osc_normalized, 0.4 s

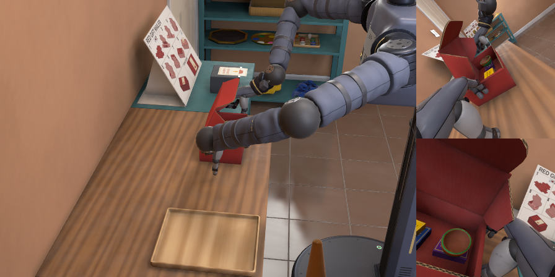R 536 -129 843, 25 23 -94, 97 -13 22, 63, tips 11 9 124, 23 87 126, 6 85 125, -10 40 63, -21 39 57. L 544 154 844, 3 -24 -97, -10 96 -24, 70, tips 15 -4 124, 24 -91 125, 7 -87 125, -10 -40 66, -21 -39 59. Base. Camera 361 1552 1763, 13 -85 -51, -99 -15 0

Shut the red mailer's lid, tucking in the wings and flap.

[-0.067, -0.176, 0.198, -0.137, -0.064, 0.073, -0.39, 0.002, -0.026, 0.000, 0.004, 0.016, 0.001, 0.000, 0.018, 0.000, 0.000, 0.000, 0.000, -0.003, 0.007, -0.002, 0.219, 0.138, 0.057, 0.151, 0.016, 0.005, -0.51, 0.000, 0.000, 0.000, 0.000, 0.000, 0.000, -0.004, -0.001, 0.001, 0.000, 0.000, 0.000, 0.000, 0.000, 0.000, 0.000, 0.000, 0.000]
